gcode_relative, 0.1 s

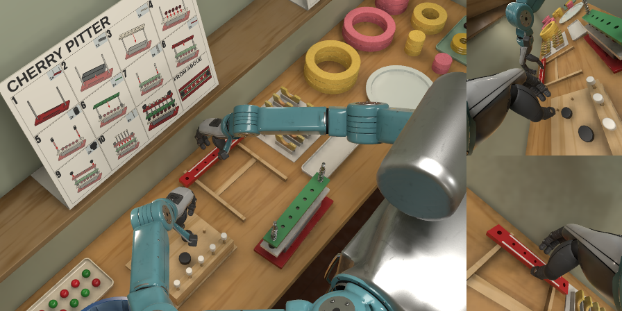R 625 -104 55, 0 0 -100, 100 -3 0, 41, tips 15 19 125, 24 75 125, 6 75 125. L 512 122 116, 3 -7 -100, -41 91 -7, 24, tips 14 -28 124, 24 -66 125, 7 -67 126. Base. Camera -44 588 1383, 38 -44 -82, -76 -65 0

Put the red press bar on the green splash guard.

T1 G91 G1 X0.6 Y-0.4 Z-7.8 A0.0 B0.0 C0.0 S41.5
T2 G91 G1 X0.0 Y0.0 Z0.0 A0.0 B0.0 C0.0 S24.2
